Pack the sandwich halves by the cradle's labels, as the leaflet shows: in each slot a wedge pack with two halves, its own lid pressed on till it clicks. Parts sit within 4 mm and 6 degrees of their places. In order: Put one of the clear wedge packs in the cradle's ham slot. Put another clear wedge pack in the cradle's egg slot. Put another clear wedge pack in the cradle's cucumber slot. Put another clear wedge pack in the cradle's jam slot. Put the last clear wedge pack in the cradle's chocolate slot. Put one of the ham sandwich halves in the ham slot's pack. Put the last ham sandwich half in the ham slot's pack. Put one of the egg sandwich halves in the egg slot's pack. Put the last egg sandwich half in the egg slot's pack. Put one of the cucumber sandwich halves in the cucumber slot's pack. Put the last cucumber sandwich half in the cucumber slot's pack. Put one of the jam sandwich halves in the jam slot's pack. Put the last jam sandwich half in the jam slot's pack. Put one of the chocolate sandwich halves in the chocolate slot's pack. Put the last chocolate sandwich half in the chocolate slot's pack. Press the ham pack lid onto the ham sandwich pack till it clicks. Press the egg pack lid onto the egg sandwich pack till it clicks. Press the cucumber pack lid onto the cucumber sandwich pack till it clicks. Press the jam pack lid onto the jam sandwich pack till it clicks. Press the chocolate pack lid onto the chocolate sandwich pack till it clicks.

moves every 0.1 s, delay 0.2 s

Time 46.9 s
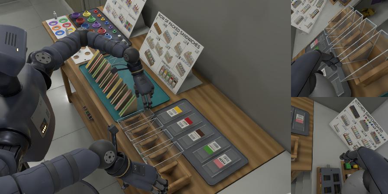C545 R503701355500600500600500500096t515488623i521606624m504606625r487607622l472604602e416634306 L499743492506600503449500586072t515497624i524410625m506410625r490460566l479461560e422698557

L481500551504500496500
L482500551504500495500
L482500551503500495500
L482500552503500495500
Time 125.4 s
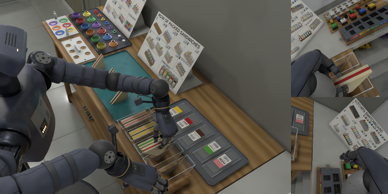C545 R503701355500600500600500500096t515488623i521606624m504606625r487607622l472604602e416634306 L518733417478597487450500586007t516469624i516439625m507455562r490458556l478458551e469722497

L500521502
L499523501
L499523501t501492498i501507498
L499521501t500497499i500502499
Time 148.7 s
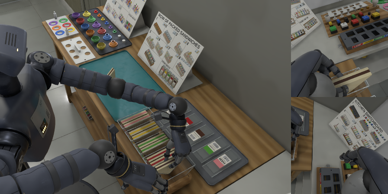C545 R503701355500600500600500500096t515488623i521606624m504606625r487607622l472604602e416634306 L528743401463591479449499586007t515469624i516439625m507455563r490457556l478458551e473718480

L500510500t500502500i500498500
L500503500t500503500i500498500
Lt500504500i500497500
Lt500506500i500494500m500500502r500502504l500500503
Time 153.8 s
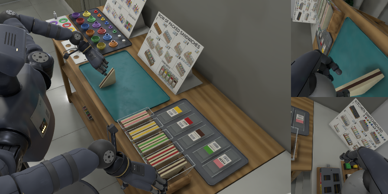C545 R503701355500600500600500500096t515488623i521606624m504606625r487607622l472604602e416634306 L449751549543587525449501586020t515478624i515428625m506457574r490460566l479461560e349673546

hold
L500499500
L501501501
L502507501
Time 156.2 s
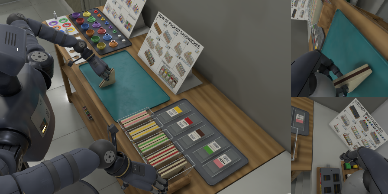C545 R503701355500600500600500500096t515488623i521606624m504606625r487607622l472604602e417634306 L451762550543587526449500586007t515469624i515439624m506457567r490460560l479461554e355678550

L493468489
L495459481499500501500
L502458472498500503500t501490497i502510497m500499498r499499499l500499499
L512464465498500504500e510465497
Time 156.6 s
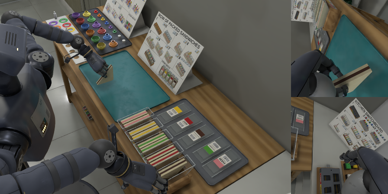C545 R503701355500600500600500500096t515488623i521606624m504606625r487607622l472604602e417634306 L449750545543587525449500586006t515469624i515439625m507457564r491459558l479460552e349671545

L522475460497500505500
L529484458497500505500m500499500r500499499l500499499
L533490458497500505500
L534494458496500505500
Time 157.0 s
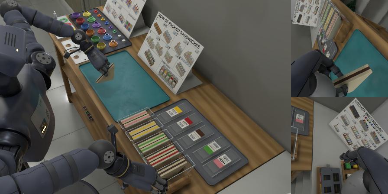C545 R503701355500600500600500500096t515488623i521606624m504606625r487607622l472604602e416634306 L457738529536591523449499586006t515469624i516439625m507455563r490458557l478458551e360657547

L534496458496500505500
L533496457496500504500e555498513
L532496457496501504500e547523519
L530495460496501504500e541553524
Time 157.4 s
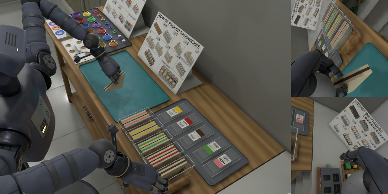C545 R503701355500600500600500500096t515488623i521606624m504606625r487607622l472604602e416634306 L470736510528594518449499586007t515468624i516439625m507455563r490458556l478458551e384651553

L523495472497499503500e529557520
L515497482498499502500e522549511
L510498486e517552507
L509498487499500501500e516572503
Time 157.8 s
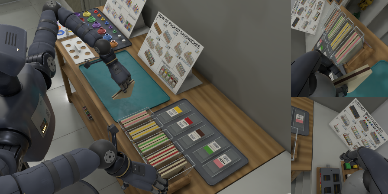C545 R503701356500600500600500500096t515488623i521606624m504606625r487607622l472604602e416634306 L480735497523596514449500586007t515468624i516439625m507455563r490458556l478458551e398672561

L510497487499499501500e520588496
L510499488499499502500e526575488
L513498483499500502500e533554484
L519497473498500503500e547546476
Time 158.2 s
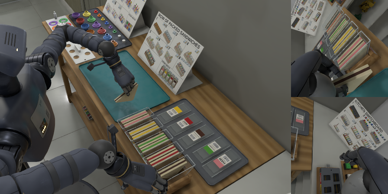C545 R503701355500600500600500500096t515488623i521606624m504606625r487607622l472604602e416634306 L484734492521597512449500586007t515468624i516439625m507455563r490458556l478458551e407704560

L524495462497500504500e558540469
L528495456497501506500
L529495454497501506500
L529495453497500506500t502491498r500499500
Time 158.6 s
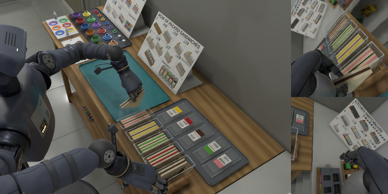C545 R503701355500600500600500500096t515488623i521606624m504606625r487607622l472604602e416634306 L493733477514599508449500586007t515468624i516439625m507455563r490458556l478458551e430721547

L527495453496500505500
L526494453496500505500
L526494453496500506500
L526495453496500506500
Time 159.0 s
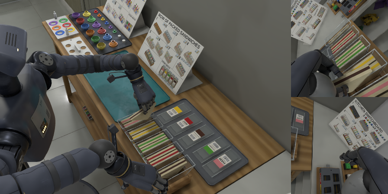C545 R503701355500600500600500500096t515488623i521606624m504606625r487607622l472604602e416634306 L505731456505600504449500586007t516469624i516439625m507455563r490457556l478458551e451725529

L526495452496500505500
L524495452496500505500
L523495451495500506500
L522495451495500506500
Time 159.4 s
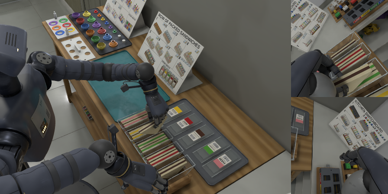C545 R503701355500600500600500500096t515488623i521606624m504606625r487607622l472604602e416634306 L516729436495600499450499586007t516469624i516439625m507455563r490457556l478458551e465722510

L522495451495499506500
L521495451495499506500
L521496451495500506500
L520502453496500505500
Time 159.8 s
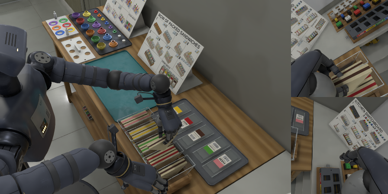C545 R503701355500600500600500500096t515488623i521606624m504606625r487607622l472604602e416634306 L524727414485599492449499586007t516469624i516439625m507455563r490457556l478458551e473716490

L517509459496499504500e506485463
L510515475497499502500e503491483
L505516491
L502511501
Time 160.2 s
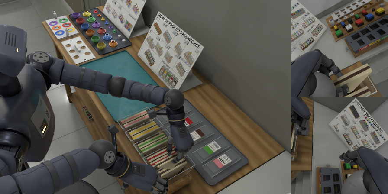C545 R503701355500600500600500500096t515488623i521606624m504606625r487607622l472604602e416634306 L530729396478597488450499586007t516469624i516439625m507455563r490457556l478458551e476709475

L501504502499500500500
hold
hold
L499505500500500499500
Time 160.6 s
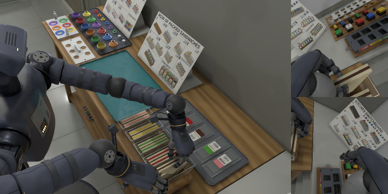C545 R503701355500600500600500500096t515488623i521606624m504606625r487607622l472604602e416634306 L531732396478597487450500586007t516469624i516439625m507455563r490457556l478458551e476710475

L499510500501500498500
L500513499
L501514497
L501522498
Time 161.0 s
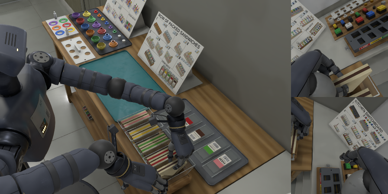C545 R503701355500600500600500500096t515488623i521606624m504606625r487607622l472604602e416634306 L531736396480597488450500586007t516469624i516439625m507455563r490457556l478458551e475712475

L500527500t501493498i501507498
L499526501t500498499i500503499
L499520501t500501500i500499500
L499511501t500502500i500498500
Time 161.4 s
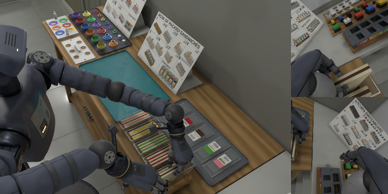C545 R503701355500600500600500500096t515488623i521606624m504606625r487607622l472604602e416634306 L531746395479597488450500586008t516469624i516438625m507455563r490457556l478458551e473717475

Lt500503500i500497500
Lt500504500i500496500
Lt500506500i500492500m500501505r500501502l500502503
Lt499504500i499492500m500502507r500502506
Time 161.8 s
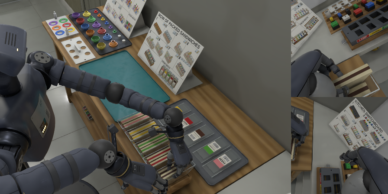C545 R503701355500600500600500500096t515488623i521606624m504606625r487607622l472604602e416634306 L531749396480597488450500586013t516473624i516435625m507455563r490457556l478458551e473719475

Li499496500m500502507r500501504l501502506
Lm500500506l500500504
Li500501500m500500504r500500502l500500502
L500499500l500500502
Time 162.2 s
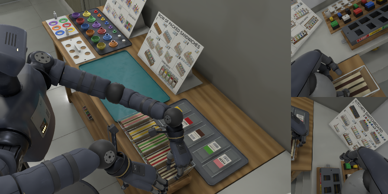C545 R503701355500600500600500500096t515488623i521606624m504606625r487607622l472604602e416634306 L531749396479597488450500586019t515477624i515428625m507457571r490459561l478460556e473719475

L500493500m500500502r500500502
L500485500r500500502
L500473500r500500502l501500501
L500462500r500500502
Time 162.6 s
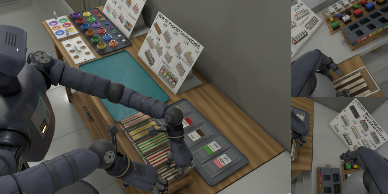C545 R503701355500600500600500500096t515488623i521606624m504606625r487607622l472604602e416634306 L531746396480597488450500586019t515477624i515429625m507457574r490459563l478460558e473717475

L500453500l500500501
L500451500r500501501l500501501
L500451500r500501501e509466500
L500451500e508462503
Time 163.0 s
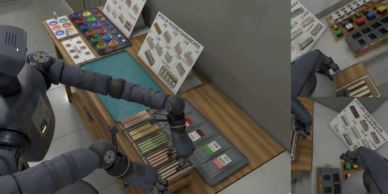C545 R503701355500600500600500500096t515488623i521606624m504606625r487607622l472604602e416634306 L531728396480597488450500586019t515477624i515429625m507457574r490459565l478461559e476708474

L500453501e506463502
L499458501e505465499
L500468500e502473499
L500480500
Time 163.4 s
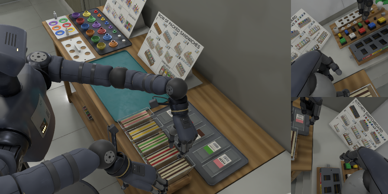C545 R503701355500600500600500500096t515488623i521606624m504606625r487607622l472604602e416634306 L531708396480597488450500586019t515477624i515429625m507457574r490460566l479461560e479693475

L500491500
hold
L500500500
hold
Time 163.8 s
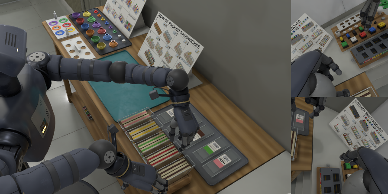C545 R503701355500600500600500500096t515488623i521606624m504606625r487607622l472604602e416634306 L531702396480597488450500586019t515477624i515429625m507457574r490460566l479461560e479688474

hold
B500500505
B501500514
B502500525
R501500502 L501500503 B503500534
B503500543
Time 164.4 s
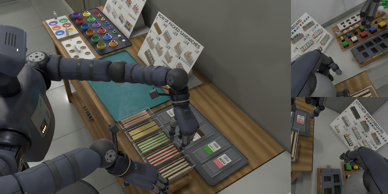C545 R505701358500600501600500503096t515488623i521606624m504606625r487607622l472604602e421634308 L532702399480597488447500585019t515477624i515429625m507457574r490460566l479461560e478688478

R501500502 B503500551
B504500559
R499499501 L499500501 B505500565
B505500571
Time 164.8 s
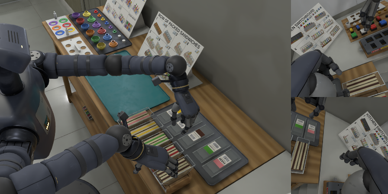C545 R514701376500600500599500517096t515488623i521606624m504606625r487607622l472604602e440634315 L535702421482597485436500577019t515477624i515429625m507457574r490460566l479461560e470688492

R500500502 B505500576
B506501579
L499499501 B506501581
B506501581
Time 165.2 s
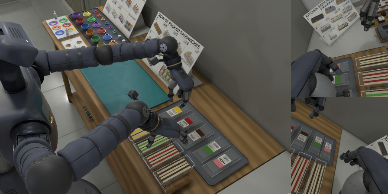C545 R523701407500600500593500537096t515488623i521606624m504606625r487607622l472604602e464634332 L534702455485597481421500562019t515477624i515429625m507457574r490460566l479461560e455689511

B506501580
B506501579
B505501576
B505501572
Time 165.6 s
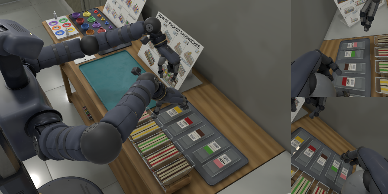C545 R526701443500600500581500559096t515488623i521606624m504606625r487607622l472604602e486634355 L525702492490597478409500541019t515477624i515429625m507457574r490460566l479461560e434689527

B505500566
B504500560
B504500553
B503500545
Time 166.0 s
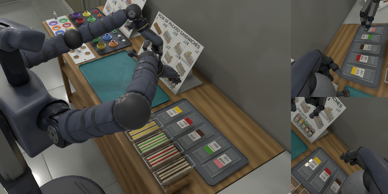C545 R520701473500600500567500574096t515488623i521606624m504606625r487607622l472604602e500634378 L509702521495597477402500521019t515477624i515429625m507457574r490460566l479461560e415689536

R500499499 L500500499 B502500536
B502500526
R501500498 L501499498 B501500516
R502500498 L502500498 B500500507
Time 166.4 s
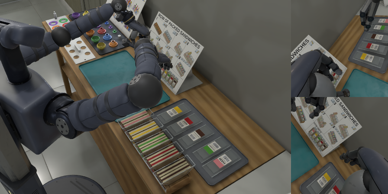C545 R514701490500600500557500582096t515488623i521606624m504606625r487607622l472604602e505634392 L497702537498597476400500508019t515477624i515429625m507457574r490460566l479461560e403689539

R501500498
hold
hold
hold
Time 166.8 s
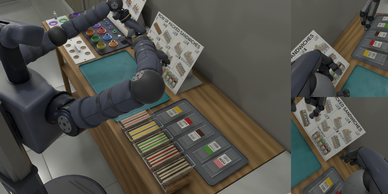C545 R514701492500600500555500583096t515488623i521606624m504606625r487607622l472604602e506634393 L496702538498597476400500506019t515477624i515429625m507457574r490460566l479461560e402688539

hold
Ri499500500m500493500r500499500
Ri497500500m500467494r500480501l501492504
Ri495500500m501445473r501448487l503463506
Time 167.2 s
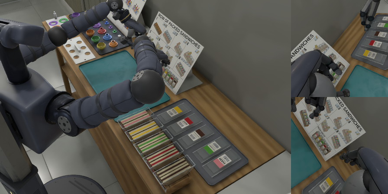C545 R513701493500600500555500583096t515488623i521606624m504606625r487607622l472604602e506634393 L496702538498597476400500506019t515477624i515429625m507457574r490460566l479461560e402688539

Ri495500500m502450457r502438457l507439486
Rm502473461r502459447l506448460
Rl504474456
Rm500498493r501499488l500497475
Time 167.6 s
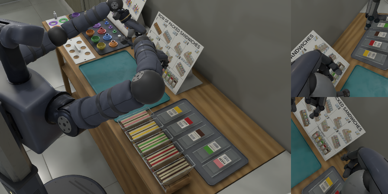C545 R514701492500600500555500583073t515488623i516605624m505547591r489544593l477551599e506634393 L496702538498597476400500506019t515477624i515429625m507457574r490460566l479461560e402688539

Rm500500495r501500498l501500492
Rt500501500i500496501r500500497l500501495
R503502497500503500500t500510502i500484502l500500496
R508506492501507500500t500513501i500483501
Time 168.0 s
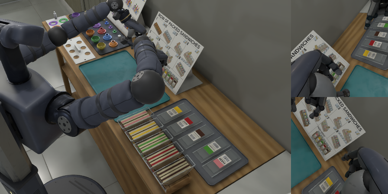C545 R514701492500600500555500583071t515488623i515605624m506544576r490540569l479539563e506634393 L496702538498597476400500506019t515477624i515429625m507457574r490460566l479461560e402688539

R517512483502513501500t500514500i500487500
R526518474503519501500t500511500i500489500
R532522469503524501500t500513500i500494500
R533524467503526502500t500507500i500495500
